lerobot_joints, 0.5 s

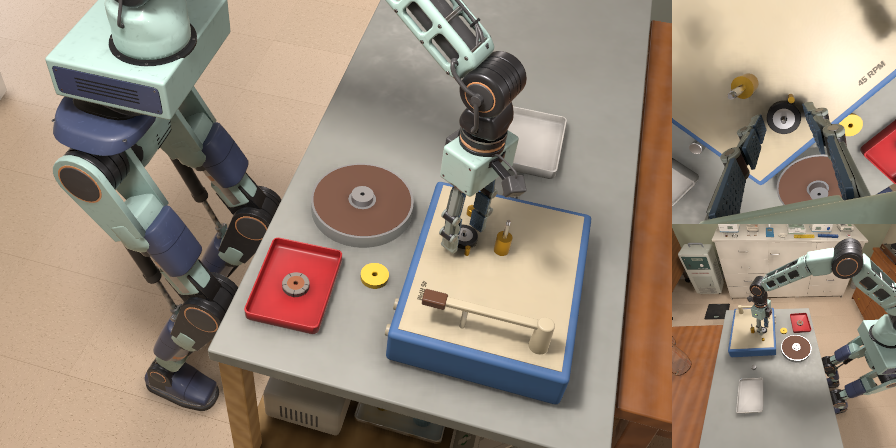R joints 11 52 -8 73 7 56 11, 621 -162 886, 0 -1 -100, -50 -87 0, 54. Torso joints 364. Base. Camera 667 -1010 1822, -19 64 -75, 95 30 1
{"j1.pos": 10.8, "j2.pos": 51.9, "j3.pos": -7.6, "j4.pos": 72.7, "j5.pos": 6.9, "j6.pos": 55.5, "j7.pos": 10.6, "grip.pos": 39, "t1.pos": 364.5, "forward.pos": 0.0, "left.pos": 0.0, "turn_left.pos": 0.0}

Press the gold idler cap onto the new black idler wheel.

{"j1.pos": 9.4, "j2.pos": 48.6, "j3.pos": -7.9, "j4.pos": 72.5, "j5.pos": 6.6, "j6.pos": 59.0, "j7.pos": 12.1, "grip.pos": 23, "t1.pos": 364.6, "forward.pos": -0.1, "left.pos": -0.1, "turn_left.pos": 0.0}
